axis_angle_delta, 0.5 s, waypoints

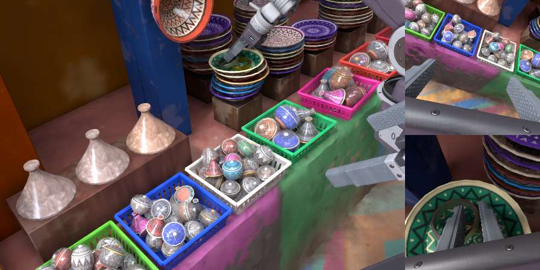R 248 -766 242, 51 -46 -73, -61 -79 7, 22. L 368 16 453, 27 -68 -68, -86 -48 14, 110. Camera 668 335 790, -21 -78 -59, -94 32 -10

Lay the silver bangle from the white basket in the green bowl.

right position: 0.0 0.0 0.8; rotation: -0.77 -0.53 -0.35 0.6
left position: -0.1 0.1 0.0
